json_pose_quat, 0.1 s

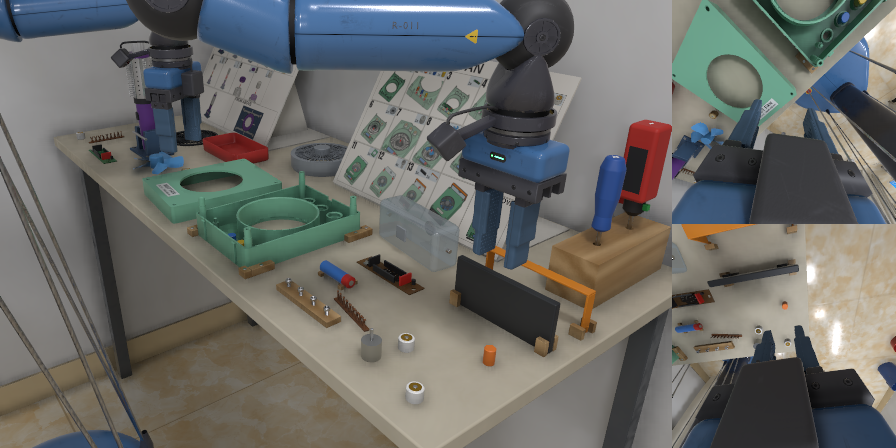R 444 -510 152, 0 1 -100, 1 -100 -1, 30. L 361 89 147, 0 0 -100, -87 -50 0, 61. Base. Camera -55 -854 451, 57 71 -42, 78 -62 0
{"right": {"position": [0.444, -0.510, 0.152], "rotation": [0.005, -1.000, -0.004, 0.001], "gripper": 0.030}, "left": {"position": [0.361, 0.089, 0.147], "rotation": [0.003, 0.866, -0.500, 0.000], "gripper": 0.061}, "base": [0.000, 0.000, 0.000]}

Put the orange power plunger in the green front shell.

{"right": {"position": [0.445, -0.512, 0.146], "rotation": [0.001, -1.000, 0.008, -0.001]}, "left": {"position": [0.361, 0.134, 0.160], "rotation": [-0.002, 0.899, -0.438, -0.003], "gripper": 0.088}}
